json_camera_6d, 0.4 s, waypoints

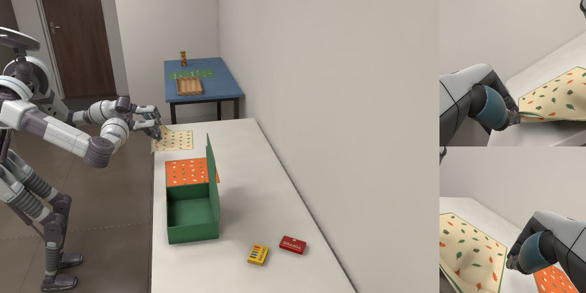R -364 -51 2170, 52 72 46, 84 -52 -14, 0, tips 21 51 154, 25 65 155, 9 56 78. L -397 -151 2359, 51 72 46, -84 53 11, 0, tips 22 -47 154, 26 -65 155, 9 -56 78. Base. Camera 1041, -3 -88 -47
{"right": {"position": [-0.364, -0.051, 2.170], "rotation": [-0.141, -0.461, 0.876, 0.842, -0.522, -0.139], "gripper": 0.000, "thumb": [0.021, 0.051, 0.154], "index": [0.025, 0.065, 0.155], "middle": [0.009, 0.056, 0.078]}, "left": {"position": [-0.397, -0.151, 2.359], "rotation": [0.161, 0.447, -0.880, -0.842, 0.527, 0.114], "gripper": 0.000, "thumb": [0.022, -0.047, 0.154], "index": [0.026, -0.065, 0.155], "middle": [0.009, -0.056, 0.078]}, "base": [0.000, 0.000, 0.000]}

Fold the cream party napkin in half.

{"right": {"position": [-0.360, -0.058, 2.168], "rotation": [-0.142, -0.463, 0.875, 0.866, -0.486, -0.117], "gripper": 0.000, "thumb": [0.021, 0.051, 0.153], "index": [0.025, 0.066, 0.155], "middle": [0.009, 0.055, 0.088]}, "left": {"position": [-0.392, -0.156, 2.356], "rotation": [0.151, 0.452, -0.879, -0.870, 0.483, 0.099], "gripper": 0.000, "thumb": [0.023, -0.063, 0.149], "index": [0.028, -0.049, 0.150], "middle": [0.009, -0.056, 0.078]}, "base": [0.000, 0.000, 0.000]}
